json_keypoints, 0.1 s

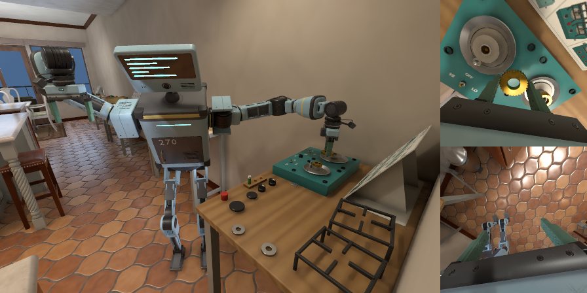R 374 -324 1196, 0 0 -100, 0 -100 0, 110. L 268 751 970, 0 0 -100, 91 -41 0, 55. Base. Camera 1129 181 1343, -94 5 -35, 6 100 -2
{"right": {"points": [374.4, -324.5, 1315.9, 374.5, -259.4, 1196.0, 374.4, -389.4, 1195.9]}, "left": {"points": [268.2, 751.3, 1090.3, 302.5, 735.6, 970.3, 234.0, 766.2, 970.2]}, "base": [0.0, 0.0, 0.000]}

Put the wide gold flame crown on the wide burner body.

{"right": {"points": [374.4, -324.5, 1315.8, 374.5, -259.5, 1195.8, 374.4, -389.5, 1195.8]}, "left": {"points": [241.6, 791.5, 1088.3, 271.2, 778.7, 968.2, 211.7, 805.2, 968.4]}, "base": [0.1, 0.1, 0.000]}
